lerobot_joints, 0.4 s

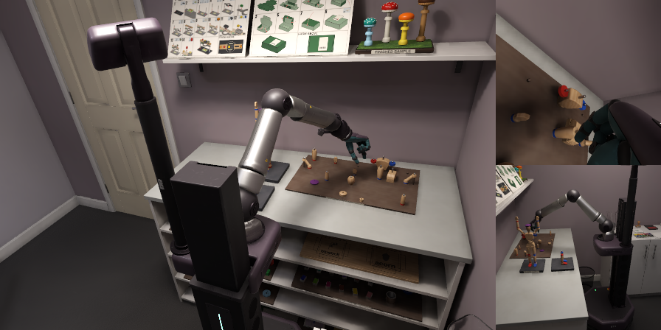R joints 10 48 -14 73 -35 30 28, 660 -295 130, -20 -38 -90, 89 -45 0, 23, tips 15 21 125, 15 73 126, 6 44 74, -10 40 66, -21 39 60. Torso joints 645. Base. Camera -644 -398 859, 77 39 -50, 39 -91 -10
{"j1.pos": 10.3, "j2.pos": 47.7, "j3.pos": -13.7, "j4.pos": 72.8, "j5.pos": -34.8, "j6.pos": 29.7, "j7.pos": 27.9, "grip.pos": 24, "thumb_x.pos": 15.1, "thumb_y.pos": 20.6, "thumb_z.pos": 124.8, "index_x.pos": 15.3, "index_y.pos": 73.0, "index_z.pos": 125.6, "middle_x.pos": 6.1, "middle_y.pos": 43.8, "middle_z.pos": 74.1, "ring_x.pos": -9.7, "ring_y.pos": 40.2, "ring_z.pos": 65.8, "little_x.pos": -21.5, "little_y.pos": 39.3, "little_z.pos": 60.0, "t1.pos": 644.7, "forward.pos": 0.0, "left.pos": 0.0, "turn_left.pos": 0.0}

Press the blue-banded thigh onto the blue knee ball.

{"j1.pos": 21.4, "j2.pos": 59.8, "j3.pos": -6.4, "j4.pos": 52.4, "j5.pos": -30.1, "j6.pos": 33.8, "j7.pos": 16.1, "grip.pos": 23, "thumb_x.pos": 15.3, "thumb_y.pos": 20.6, "thumb_z.pos": 124.8, "index_x.pos": 15.3, "index_y.pos": 73.1, "index_z.pos": 125.6, "middle_x.pos": 6.1, "middle_y.pos": 43.9, "middle_z.pos": 74.2, "ring_x.pos": -9.8, "ring_y.pos": 40.4, "ring_z.pos": 65.5, "little_x.pos": -21.2, "little_y.pos": 39.0, "little_z.pos": 59.5, "t1.pos": 644.7, "forward.pos": -0.1, "left.pos": 0.1, "turn_left.pos": 0.0}
